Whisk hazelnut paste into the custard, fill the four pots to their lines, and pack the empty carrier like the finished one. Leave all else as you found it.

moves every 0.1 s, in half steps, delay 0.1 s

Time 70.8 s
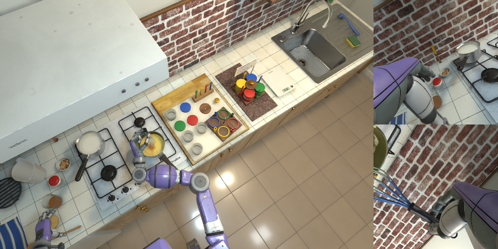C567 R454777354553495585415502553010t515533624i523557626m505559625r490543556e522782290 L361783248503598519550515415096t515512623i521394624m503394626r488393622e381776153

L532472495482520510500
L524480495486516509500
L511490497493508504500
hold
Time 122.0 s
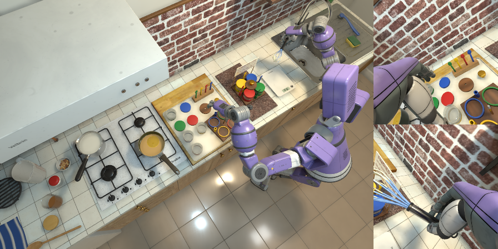C567 R665777505494600503416493554010t516532624i525557626m507558625r490543556e735787477 L553777384496600506561507421096t515512623i521394624m503394626r488393622e589773303

hold
hold
hold
hold
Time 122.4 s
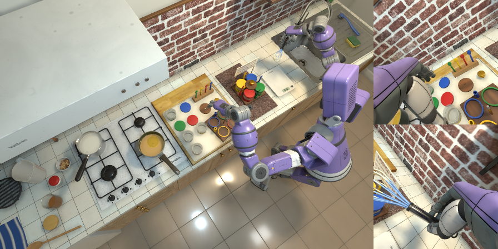C567 R665777506494600503416493554010t516532624i525557626m507558625r490543556e735787478 L553777384496600506561507421096t515512623i521394624m503394626r488393622e590773304

hold
hold
Rt502521493m499490495
hold
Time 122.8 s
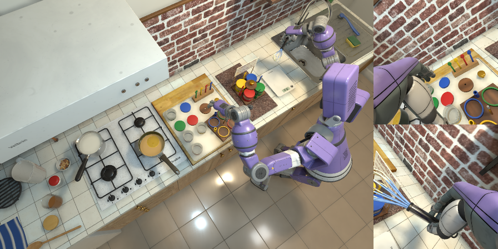C567 R665777506494600503416493554010t516532624i525557626m507558625r490543556e735787478 L553777384496600506561507421096t515512623i521394624m503394626r488393622e590773304

hold
hold
hold
hold
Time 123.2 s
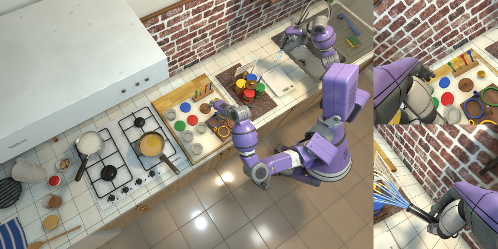C567 R665777506494600503416493554010t516532625i525557626m506558625r490543556e735787478 L553777384496600506561507421096t515512623i521394624m503394626r488393622e590773304

hold
hold
hold
hold
